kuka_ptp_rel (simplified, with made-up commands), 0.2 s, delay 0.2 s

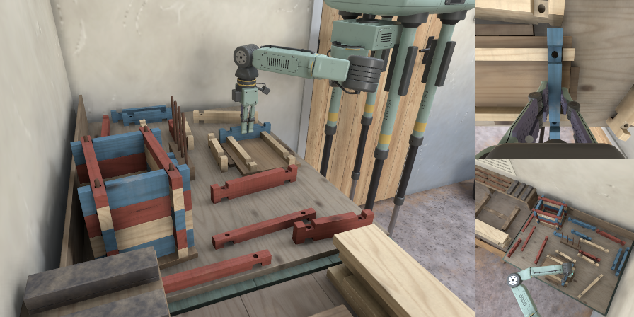R joints -54 102 83 120 -104 -90 -57, 635 -57 879, 0 0 -100, -18 -98 0, 19. Torso joints 617. Base. Camera 1238 874 1340, -46 -75 -47, -85 52 1

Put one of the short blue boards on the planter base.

PTP_REL {A1 -0.02, A2 -0.08, A3 0.05, A4 0.06, A5 0.11, A6 0.06, A7 0.04}
GRIP(30.5)
